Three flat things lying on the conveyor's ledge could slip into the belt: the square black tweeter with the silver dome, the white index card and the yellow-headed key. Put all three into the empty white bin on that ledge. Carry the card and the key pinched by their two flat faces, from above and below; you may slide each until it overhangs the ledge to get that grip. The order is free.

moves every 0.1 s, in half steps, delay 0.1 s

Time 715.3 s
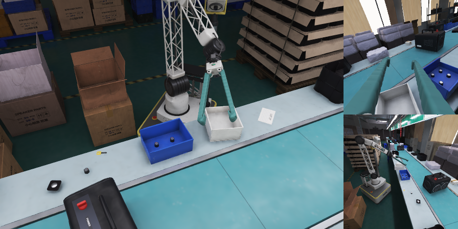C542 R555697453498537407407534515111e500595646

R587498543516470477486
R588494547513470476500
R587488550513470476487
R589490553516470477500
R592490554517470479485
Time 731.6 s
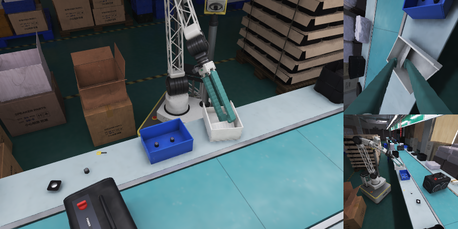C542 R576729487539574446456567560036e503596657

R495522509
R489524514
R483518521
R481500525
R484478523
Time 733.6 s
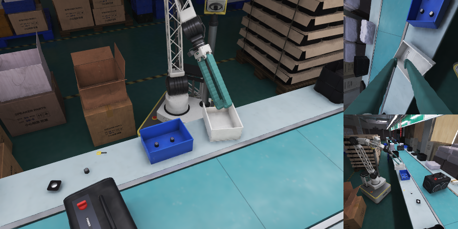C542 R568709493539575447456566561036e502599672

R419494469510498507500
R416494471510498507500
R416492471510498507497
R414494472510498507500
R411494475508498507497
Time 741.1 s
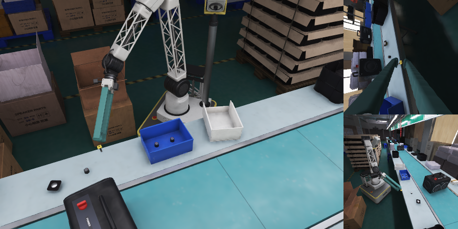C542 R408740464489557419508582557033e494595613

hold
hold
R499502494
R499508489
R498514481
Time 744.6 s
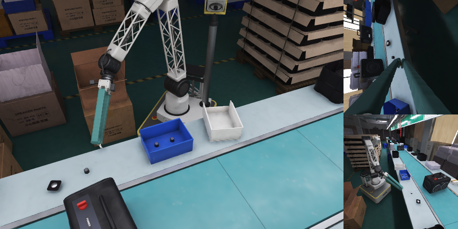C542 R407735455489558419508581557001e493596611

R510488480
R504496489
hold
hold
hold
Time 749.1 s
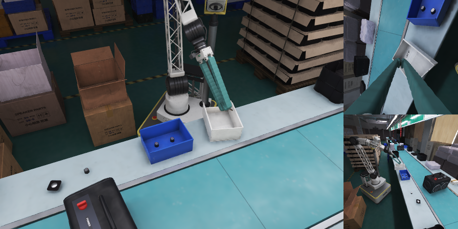C542 R571712493539574446456567560001e501599670

R507532492
R507546492
R507556490
R505560491
R502558495
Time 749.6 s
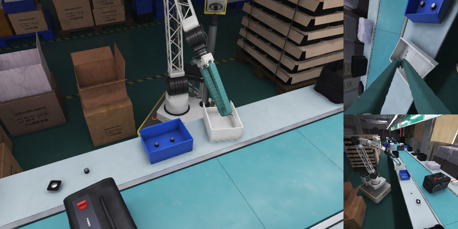C542 R573721491539574446456567560001e502598665

R501552497
R500542500
R498530501
R498518501
R500510500
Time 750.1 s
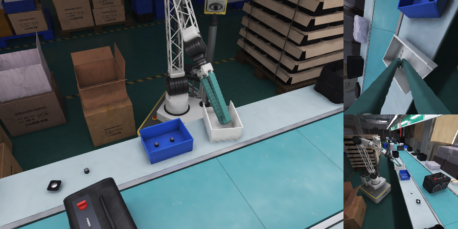C542 R573734490539574446456567560001e503597658

R500504500
hold
hold
R500500500500502500520
hold
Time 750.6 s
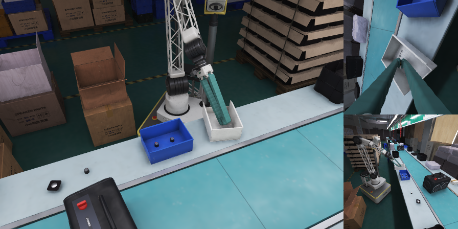C542 R573735490539574446456567560001e504596657

R500500500500500500500
hold
hold
hold
hold
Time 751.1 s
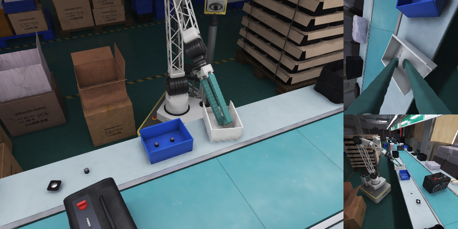C542 R573735490539574446457567560026e503596657

hold
R501498497
R506498493
R506498493
R505498496
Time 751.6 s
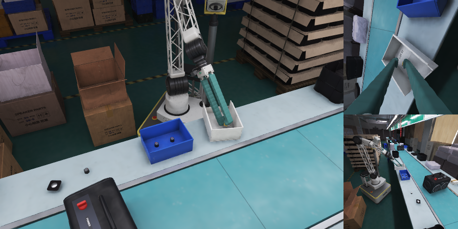C542 R574735489539574446457567561026e504596656

R496496506
R483498521
R477490531
R479480530
R484460523
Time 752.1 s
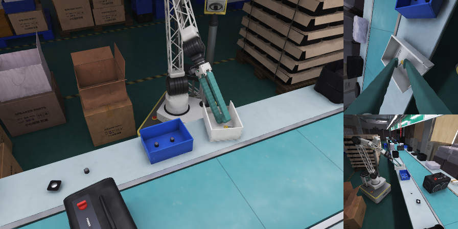C542 R571733493539574445457567560026e503597661

R493436510
R501420502
R502416499
R500428500
R498450501
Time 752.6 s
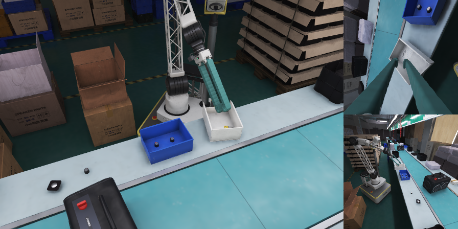C542 R570715495538575446457567561026e501600672

R498472501
hold
hold
hold
R491500491498500501500
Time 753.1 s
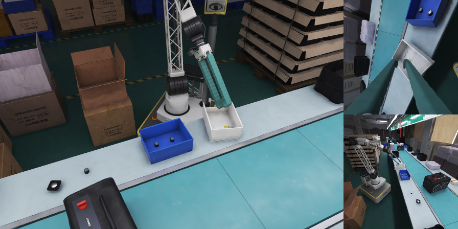C542 R569710496539575446457567561026e500600675

R477498480497500504503
R458498462494502507500
R440498448493502510506
R425498440492502511500
R417496435489502514508
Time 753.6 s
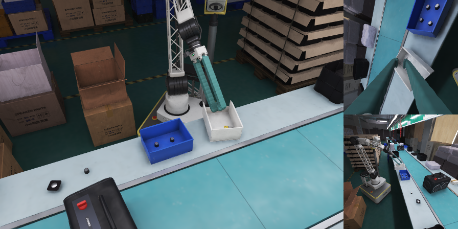C542 R559709487535574443453567558028e504599671

R412494435490504516500
R411496438491504518503
R410498440491502518500
R408498441491502518500
R407498442492502517500
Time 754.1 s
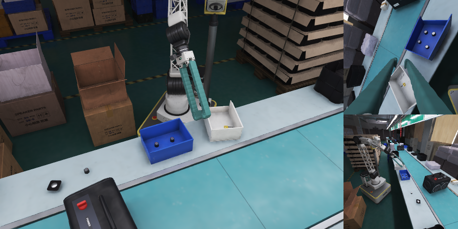C542 R536708470527573437445565552037e512597661

R407498447492502517505
R407500447493502519500
R406498449493502519503
R404502450493500519500
R402500451493500519503
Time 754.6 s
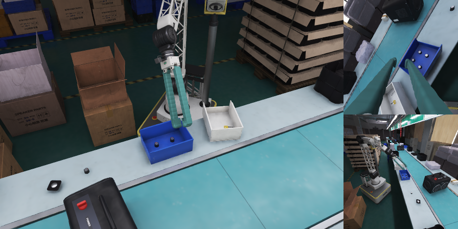C542 R511707456518573434436560548045e514595648

R402502451495500518500
R404500455496500520503
R404502455496498520500
R403502457495498518500
R400506456497498517500
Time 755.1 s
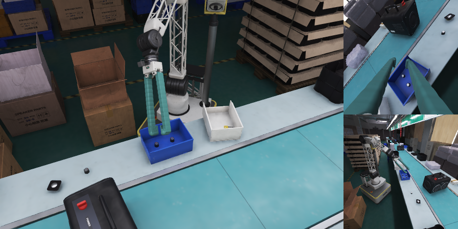C542 R485707443510572432426551543051e513594634

R402504460497496517505
R401506458498496519500
R402506460498496519503
R403508462497496517500
R401508463497494517503
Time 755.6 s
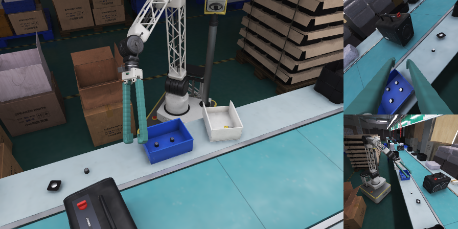C542 R458709432504572431417541538058e506594618

R401510463497494517500
R401512463497494517500
R402514464497494517503
R402514464497492517505
R402514464497492517500
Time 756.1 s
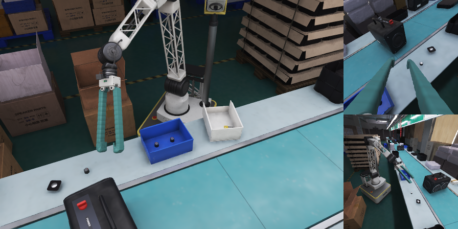C542 R431712422500571430409530530066e496597602

R402516464497492517503
R402518466497490517500
R402520466497490517503
R402522464496490515500
R404524465496490515500
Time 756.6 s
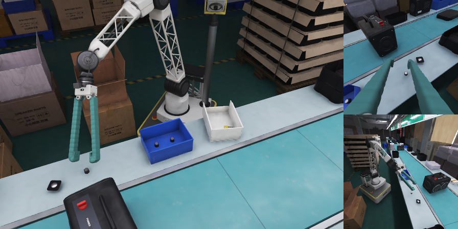C542 R405717413498570429403517519073e481601587

R404526465495488518503
R404524465495488518505
R411526466494488516500
R422524470495490513500
R445516477496494511500
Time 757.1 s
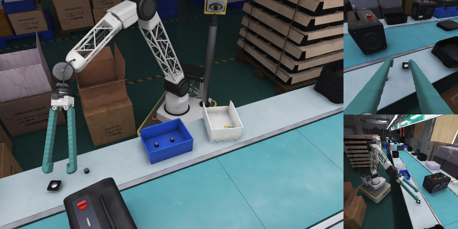C542 R379724404498568427400504506078e463610573

R465510486497496508500
R484504494
R495502498
hold
hold
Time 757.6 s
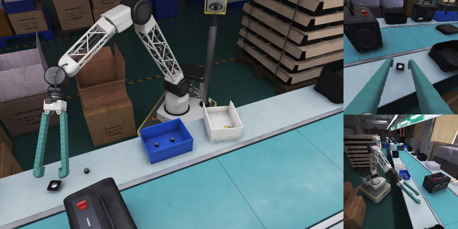C542 R373726401498567426400500503078e457613569

R501506497
R501512493498500501497
R500524487
R499534483500500500495
R499542483
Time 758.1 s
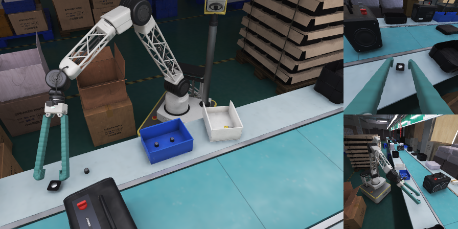C542 R373730399497567426400500503078e456614568

R499540485
R499534489
R498528492
R498516496
R499510498
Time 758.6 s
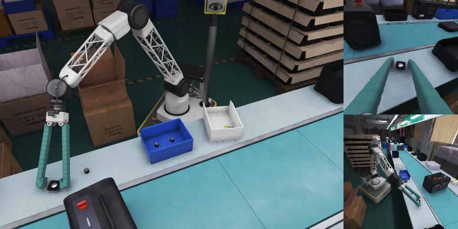C542 R372739396497567426400500503073e453617563

hold
hold
R500500500500500500463
hold
hold
hold
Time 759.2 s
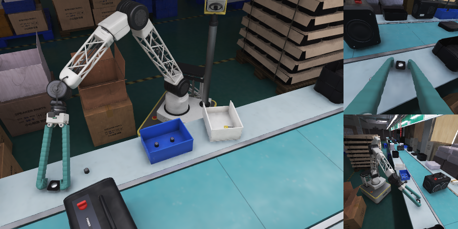C542 R372740396497567426400500503071e453617562

hold
hold
hold
hold
hold
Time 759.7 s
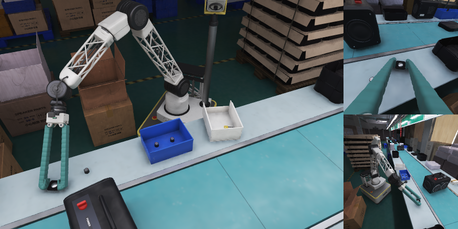C542 R372740396497567426400500503049e453617562

hold
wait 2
R502494499
R502486499
R500474500
R500464500
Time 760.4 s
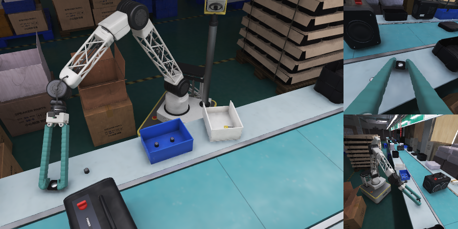C542 R372739395497567426400500503049e453617563

R500460500
R500462500
R500470500
R500482500
R500492500
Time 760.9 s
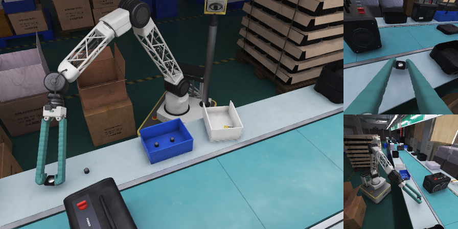C542 R372729395497567426400500503049e455616565

hold
hold
hold
R513496505500498500500
R529492511500494500500
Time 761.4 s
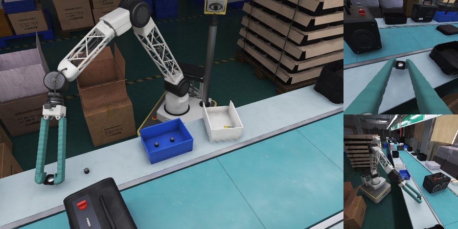C542 R373728396498567426400500503049e455615565

R552482517502490499500
R573478523504484498500
R590472531504480498500
R599474533504478498500
R602472534504478498500
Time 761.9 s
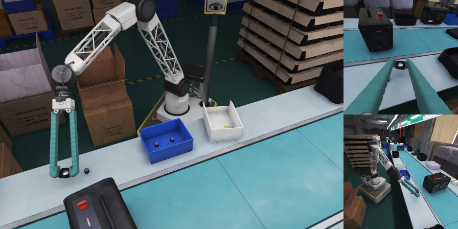C542 R390723402506568427400500492049e462611571

R602474534504478498500
R600476535504476498500
R601478537503476496500
R602478538503476496500
R602480538504476498500
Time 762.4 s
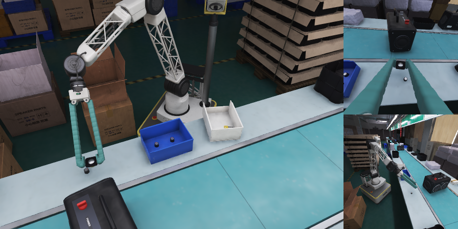C542 R418717411520569430404500473049e472605580

R602480538504476498500
R600484539503478496500
R600482539503478496500
R601484541503476496500
R601484541501476497500
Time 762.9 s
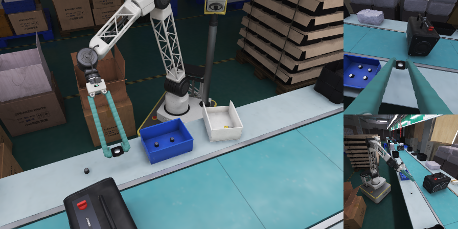C542 R445712422532570436411501455049e482601588

R601486541501476497500
R600488544504476498500
R598488545504476498500
R601490545501476497500
R599492546501476497500
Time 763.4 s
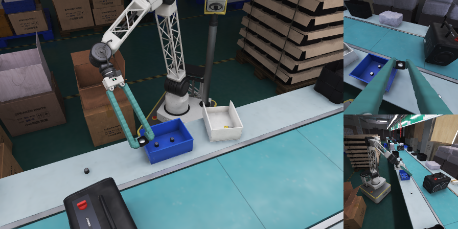C542 R472709433544571445421501438049e490598596

R599492546501478497500
R600494548501476497500
R598494549501476497500
R596496550501476497500
R597496552500476496500
